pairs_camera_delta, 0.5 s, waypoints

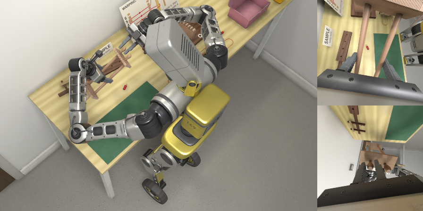R -163 -264 1512, -73 64 26, 67 75 4, 25. L -253 -148 1556, 43 11 90, 54 76 -35, 72. Base. Camera 1557, 6 -46 -89

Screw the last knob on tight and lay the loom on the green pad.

R: position x=+0 y=+0 z=+0 rotation rx=+18.6 ry=-16.0 rz=-6.6 grip=-21 | L: position x=+0 y=+0 z=+0 rotation rx=+0.0 ry=+0.1 rz=+0.0 grip=-8 | base forward=+0 left=+0 turn_left=+0.0
